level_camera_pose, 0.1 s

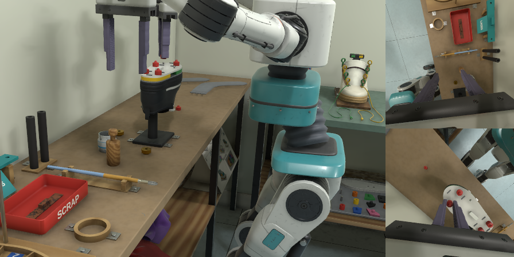R -88 230 1438, 0 100 0, 36 0 -93, 19. L -147 193 997, 0 100 0, -96 0 28, 70. Base. Camera 485, 1 32 95, 100 -4 0
R478558610500600500536500407019 L463548499500600500404500528070 B500500500

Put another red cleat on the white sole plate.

R478560610500600500536500407000
